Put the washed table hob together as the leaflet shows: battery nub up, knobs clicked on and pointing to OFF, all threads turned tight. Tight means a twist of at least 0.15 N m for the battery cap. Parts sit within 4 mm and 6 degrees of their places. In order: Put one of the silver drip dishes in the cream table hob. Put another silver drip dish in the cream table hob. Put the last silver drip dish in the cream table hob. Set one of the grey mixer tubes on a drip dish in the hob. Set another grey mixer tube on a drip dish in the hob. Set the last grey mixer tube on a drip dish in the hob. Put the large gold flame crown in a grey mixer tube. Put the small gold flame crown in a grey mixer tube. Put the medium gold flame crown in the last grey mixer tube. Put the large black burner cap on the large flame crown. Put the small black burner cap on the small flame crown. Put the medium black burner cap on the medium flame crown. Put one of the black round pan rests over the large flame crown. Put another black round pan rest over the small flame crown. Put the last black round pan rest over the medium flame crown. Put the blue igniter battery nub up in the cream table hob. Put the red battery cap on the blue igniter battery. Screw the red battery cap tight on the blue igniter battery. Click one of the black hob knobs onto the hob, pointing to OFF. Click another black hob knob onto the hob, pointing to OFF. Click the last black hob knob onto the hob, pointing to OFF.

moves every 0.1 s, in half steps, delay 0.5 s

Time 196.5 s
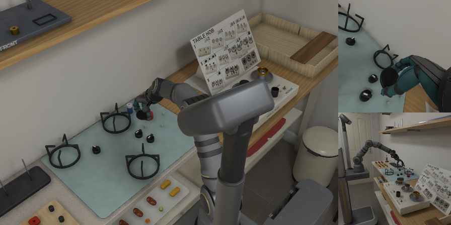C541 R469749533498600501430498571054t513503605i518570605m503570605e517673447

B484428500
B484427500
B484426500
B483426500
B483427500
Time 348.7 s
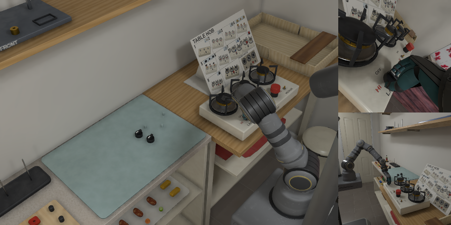C541 R577763541499600502563499577026t513519605i518558605m504557605e560673453

R500508500t502529489i499479492
R501506502t503529489i499478492m501491497
R501504502
hold
Rt503522493i498482494m500493498
Rt503520494i497483495m500494498
hold
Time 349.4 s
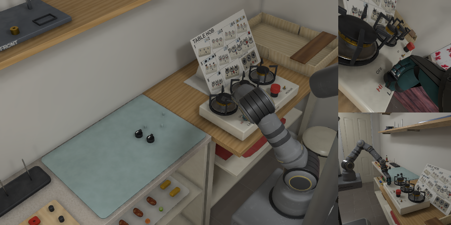C541 R577764541500600502563499577024t512520604i519558605m503556605e559674453

hold
R500500500500504500500
R500502500500506500500
R500504500500506500500
R500508500
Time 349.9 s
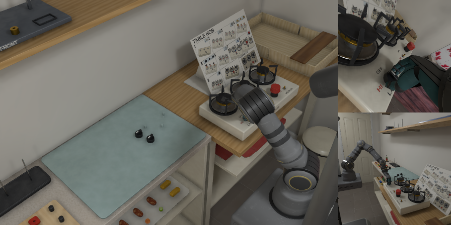C541 R577765541499600502563499577024t512520604i518558606m504557605e559674454

R501512502
R501516502t503523493i500482494m500494498
R500522500t503525492i500481493m500493498
R500526500t503529490i500479493m500492498
R500526500t503530489i499480493m500492497
